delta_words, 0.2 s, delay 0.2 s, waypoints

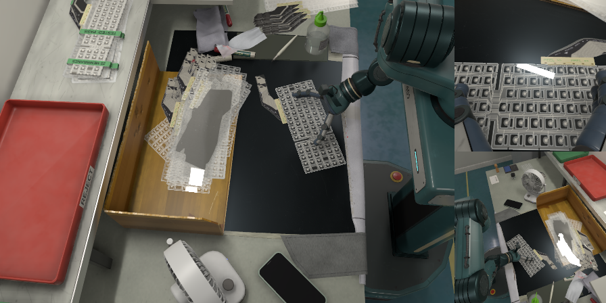R 146 902 530, -76 62 -19, -27 -5 96, 106, tips 0 -77 114, 10 76 115, -10 76 115. Camera 933, -7 90 44, 100 7 0

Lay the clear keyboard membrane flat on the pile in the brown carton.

R right 4 down 10 away 2t500500500i500501500m500501500
